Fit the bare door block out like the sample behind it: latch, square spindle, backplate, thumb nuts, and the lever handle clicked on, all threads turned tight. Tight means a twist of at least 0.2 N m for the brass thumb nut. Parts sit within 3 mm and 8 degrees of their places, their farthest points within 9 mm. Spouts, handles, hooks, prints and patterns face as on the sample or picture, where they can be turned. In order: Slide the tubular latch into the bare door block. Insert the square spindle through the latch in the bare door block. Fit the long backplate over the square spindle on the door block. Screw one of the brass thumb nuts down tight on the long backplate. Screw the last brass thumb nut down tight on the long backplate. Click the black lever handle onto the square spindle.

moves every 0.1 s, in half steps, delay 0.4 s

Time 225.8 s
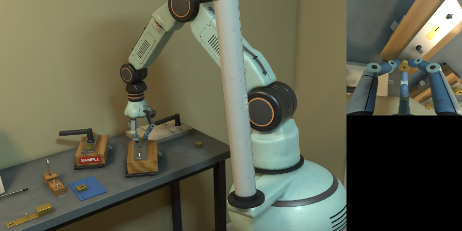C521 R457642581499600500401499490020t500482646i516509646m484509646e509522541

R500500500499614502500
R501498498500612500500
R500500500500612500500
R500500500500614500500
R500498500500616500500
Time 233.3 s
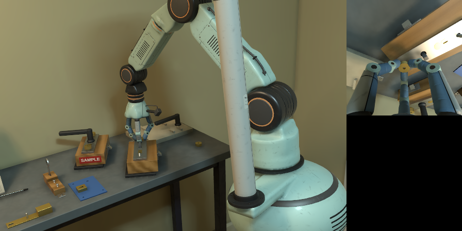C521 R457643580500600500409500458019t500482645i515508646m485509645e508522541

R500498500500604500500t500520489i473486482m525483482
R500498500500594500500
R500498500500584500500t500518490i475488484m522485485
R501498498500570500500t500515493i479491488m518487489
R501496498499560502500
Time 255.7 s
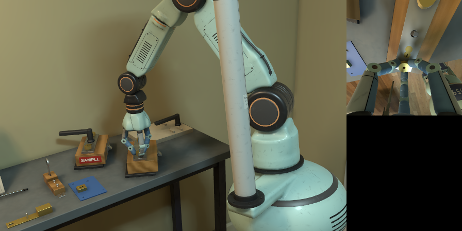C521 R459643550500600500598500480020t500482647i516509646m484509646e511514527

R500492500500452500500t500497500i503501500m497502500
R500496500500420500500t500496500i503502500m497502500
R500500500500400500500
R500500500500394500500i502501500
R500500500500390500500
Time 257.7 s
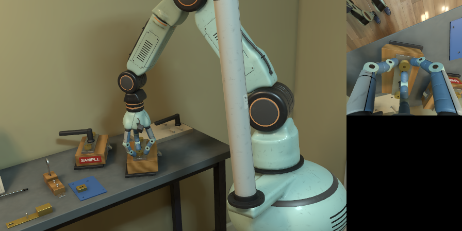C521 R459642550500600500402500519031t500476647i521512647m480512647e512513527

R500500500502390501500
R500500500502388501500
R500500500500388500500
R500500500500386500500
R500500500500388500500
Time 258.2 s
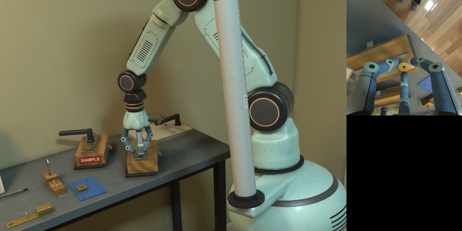C521 R459642550500600499435499424031t500476647i521512647m480512647e511513527

R500500500500388500500
R500504500500388500500
R500506500500396500500
R500504500500436500500
hold
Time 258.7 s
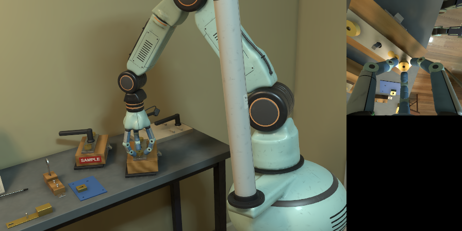C521 R459642550500600500532500405031t500476647i521512647m480512647e512513527

hold
R500500500500500500500
hold
Rt500506500i495497500m504497500
R500500500500504500500
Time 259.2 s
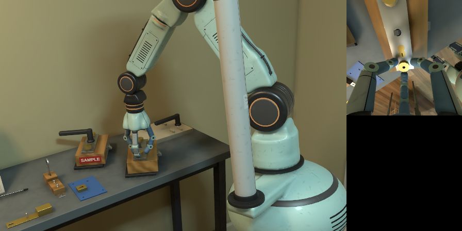C521 R459642550500600499581500441031t500476647i521512647m480512647e511514527

R500500500500514500500t500506500i495497500m504497500
R500500500500540500500t500501499i495497500m505498500
R500500500500568500500i499499499m502499500
R500502500500592500500t500507497i493497496m505497497
R500502500500606500500t500512496i488495494m509494495
R500500500500612500500t500515494i484493492m513491492
R500500500500612500500t500513494
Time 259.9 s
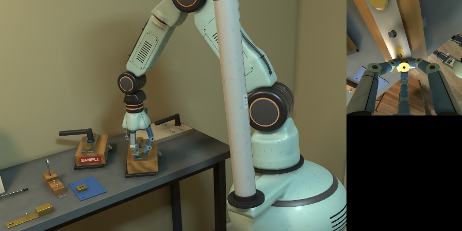C521 R459642550500600499567500425023t500480648i517509648m484510647e511514527

R501500498500614500500i486492493
R501500498500614500500t500512495
R500500500500612500500
R500498500498614499500
R500498500498614499500
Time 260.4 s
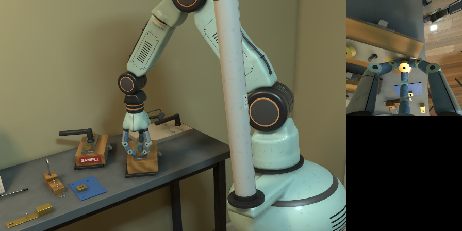C521 R459643550499600500484500401020t500482647i515509646m484510646e511514527

R500500500500612500500
R500500500500614500500
R500498500500614500500
R500500500500612500500
R500500500500612500500
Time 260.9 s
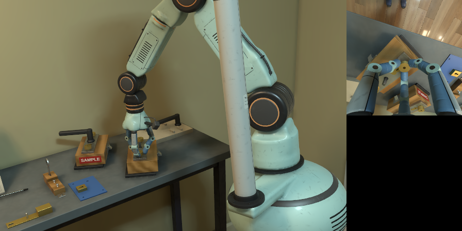C521 R459643550500600500403500476020t500482647i515509647m484510646e511514527

R500498500500614500500
R500498500500616500500
R502500501500612500500
R502500501499612502500
R502498501500612500500
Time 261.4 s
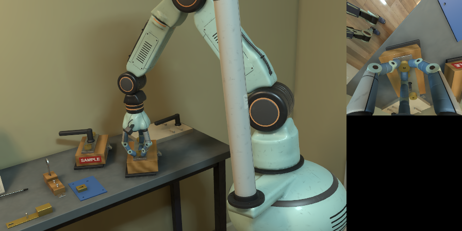C521 R459643550500600500432500573020t500482647i515509647m484510646e511514527

R502498501500614500500
R500500500500614500500
R503498499500614500500
R503498499500612500500
R500500500500614500500
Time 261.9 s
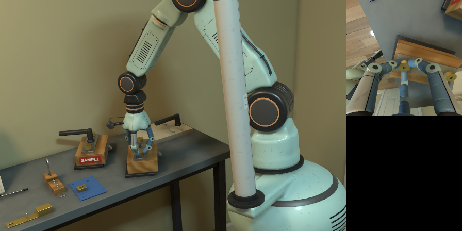C521 R459643550500600500530501595020t500482647i516509647m484509646e511514527

R500498500500614500500
R503498499500606500500
R501498498500566500500
hold
hold
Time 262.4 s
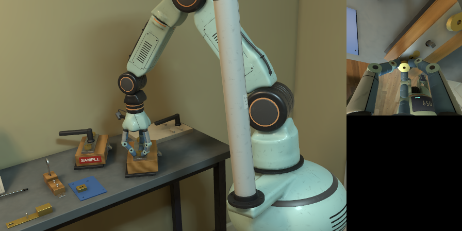C521 R459643550499600500595501531020t500482647i516509647m484509646e511514527

Ri485492492m512490492
Rt500509496i489494495m509493495
R500496500498494499500t500503499i496498499m503498499
R500492500498484499500t500499500i501501500m499501500
R501492498500452500500t500497500i503501500m497502500
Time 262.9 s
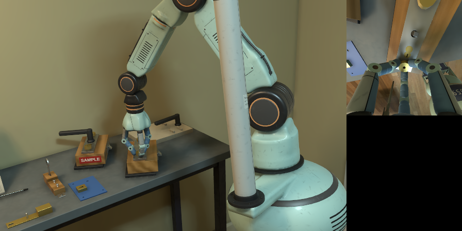C521 R459643550499600500598501481020t500482647i516509647m484509646e511514527

R501496498502420501500t500495499i504502499m496503499
R500500500500400500500m497502500
R500500500500392500500m499501500
R499500502500388500500t500499500
R500500500500388500500
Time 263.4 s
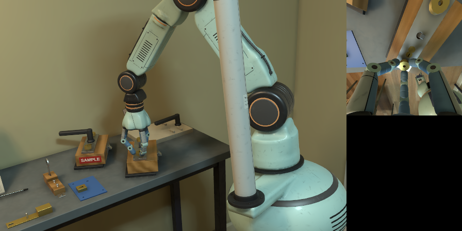C521 R459642550499600500600501506025t500479647i518511647m482510646e511513527

R500500500500390500500m499500500
R500500500500390500500
R500500500500388500500
R500500500500388500500
R500500500500388500500t500501500
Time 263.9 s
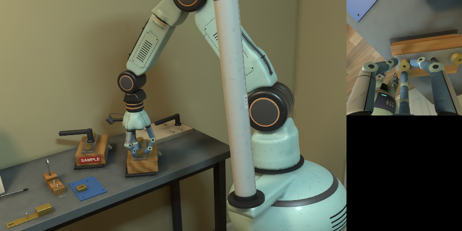C521 R459642550500600500556500583031t500476647i520512646m480512646e511513527

R500500500500388500500
R500500500500388500500
R500500500500388500500
R500500500500390500500
R500500500500390500500
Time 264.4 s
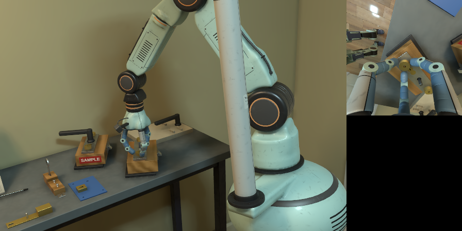C521 R459642550500600500448500585031t500476647i520512646m479512646e511513527

R500500500500388500500
R500500500500388500500
R500500500500388500500
R500500500500388500500
R500500500500388500500
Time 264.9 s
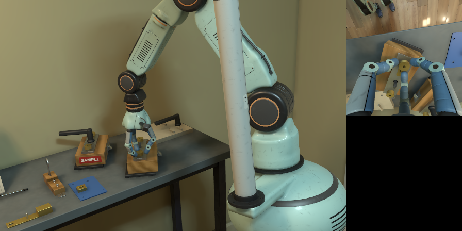C521 R459642550499600500400499498031t500477647i520512646m479512646e511513527

R500500500500390500500
R500500500502390501500
R500500500502388501500
R500500500500388500500
R500502500500388500500
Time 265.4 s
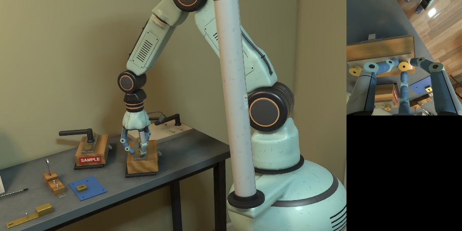C521 R459642550500600499452499413031t500477647i520512646m479512646e511513527

R500504500500388500500
R500506500500396500500
R500504500500434500500
hold
hold
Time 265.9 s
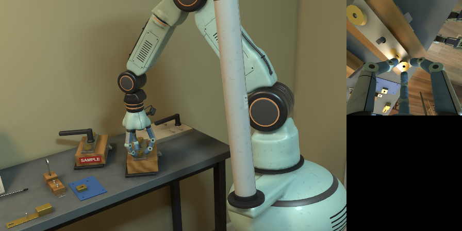C521 R459642550499600500551500414031t500477647i520512646m479512646e511513527

R500500500500500500500
hold
Rt500505500i496498500m504498500
R500500500500504500500
R500500500500514500500t500505500i496498500
R500500500500540500500t500500499i496497500m504498500
R502500501500568500500t500500499i500499500m504498500
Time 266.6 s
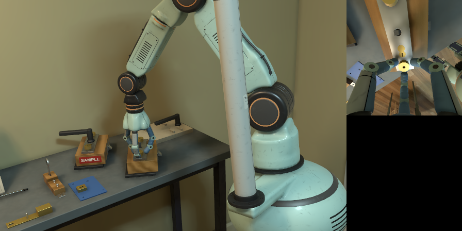C521 R459643550500600500581500441031t500477647i520512646m480512646e511514527

R502500501500592500500t500502499i498500499m500499500
R500500500500606500500t500507498i493498497m505496497
R500500500500612500500t500511496i489494494m510492494
R500500500500612500500t500513495i486492493m513491492
R500500500500614500500i487492493
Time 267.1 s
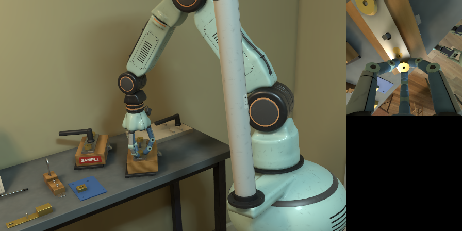C521 R459643550500600500554500416024t500479647i517509647m484511647e511514527

R500500500500614500500t500511495
R500500500498614499500
R500500500498612499500
R500500500500614500500
R500500500500614500500
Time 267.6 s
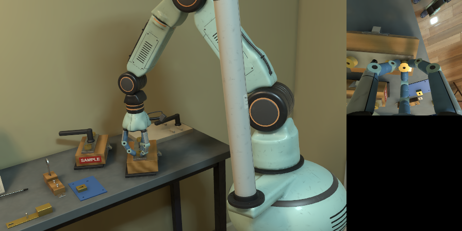C521 R459643550499600500463500407020t500482646i515509646m484510646e511514527

R500500500500612500500
R500500500500614500500
R500500500500612500500
R502500501500614500500
R502500501500614500500
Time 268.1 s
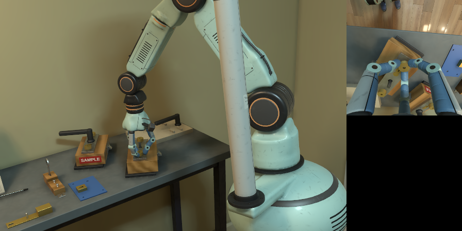C521 R459643550500600500400500497020t500482646i515509646m485510646e511514527

R502500501500614500500
R502500501500614500500
R501500498500614500500
R501500498500612500500
R502500501500614500500
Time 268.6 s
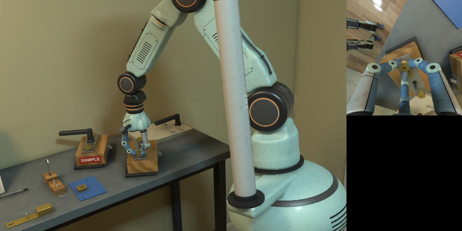C521 R459643550500600500440500580020t500482646i516509646m485510646e511514527

R502500501500614500500
R501500498500614500500m511490493
R501500498500614500500
R501500498500612500500
R501500498500614500500
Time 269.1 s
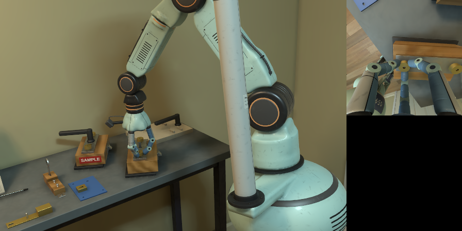C521 R459643550500600500549501587020t500482646i516508646m485510646e511514527

R501500498500606500500
R500500500500566500500
R500500500500526500500
Rt500509497i489495495m509492495
Rt500507497i491496496m507493496
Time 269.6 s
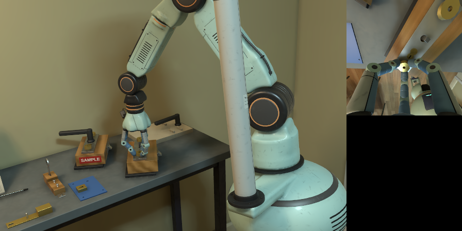C521 R459643550499600500600501501020t500482646i516508646m485509646e511514527

R501498498500498500500t500506498i493497497m506495497
R501496498500494500500t500502499i498499499m502498499
R500494500500484500500t500499500i501500500m499501500
R500494500500452500500t500497500i503501500m498502500
R500496500500420500500i503501500m498502500
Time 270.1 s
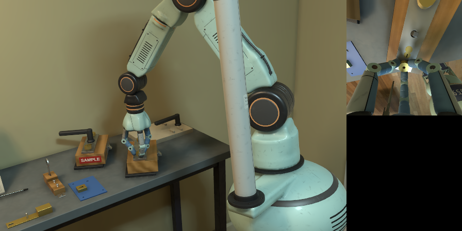C521 R459643550499600500598501480020t500482647i515509646m484509646e511514527

R500500500500400500500t500498499
R500500500500390500500
R500500500500388500500t500499500i501501500m499500500
R500500500500388500500m499500500
R500500500500390500500i501501500
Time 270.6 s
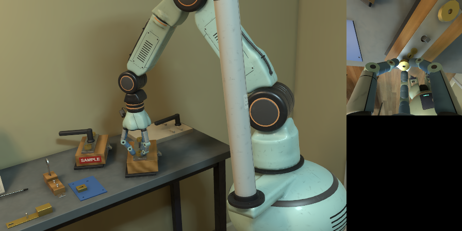C521 R459642550499600500599501514026t500478647i518510646m482511646e511513527

R500500500500388500500m499500500
R500500500500390500500
R500500500500388500500
R500500500500388500500
R500500500500388500500
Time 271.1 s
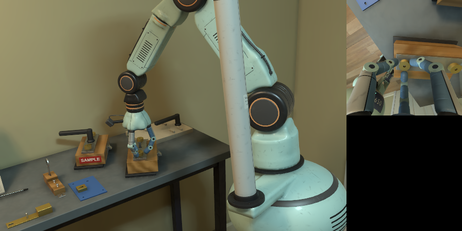C521 R459642550500600499529501596029t500477647i520511646m481511646e511514527

R500500500500388500500
R500500500500388500500
R500500500500388500500
R500500500500386500500
R500500500500388500500
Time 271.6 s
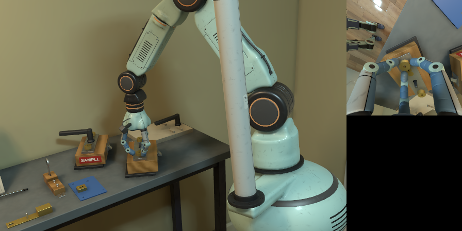C521 R459642550500600500432500573030t500477647i520511646m480511646e511514527

R500500500500390500500
R500500500500390500500
R500500500500386500500
R500500500500388500500
R500500500500388500500
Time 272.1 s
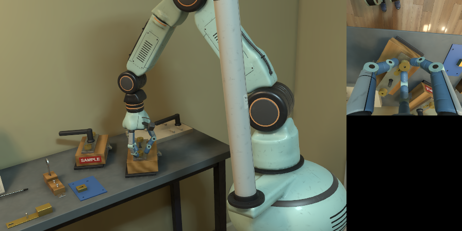C521 R459642550500600500403500478030t500477647i520511646m480511646e511514527

R500500500500388500500
R500500500500388500500
R500500500500388500500
R500502500500388500500
R500504500499388502500
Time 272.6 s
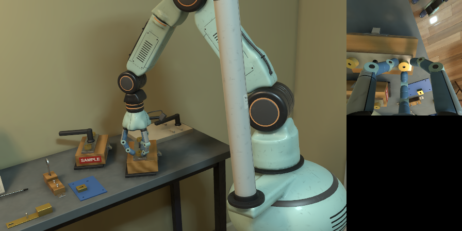C521 R459642550500600500470500405030t500477647i520511646m480511646e511514527

R500506500499396502500
R500504500502436501500
R500502500502476501500
R500500500500496500500
hold
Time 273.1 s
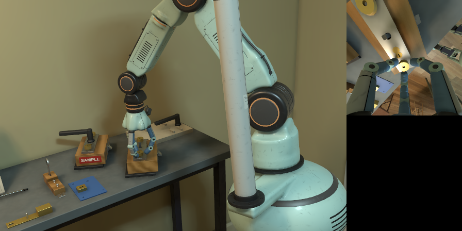C521 R459643550499600499567500426030t500477647i520511646m480511646e511514527

hold
R500500500500504500500t500505500i496498500m504498500
R500500500500514500500
R500500500500540500500t500506500i496498500
R500500500500568500500t500502499i499500499m501500499
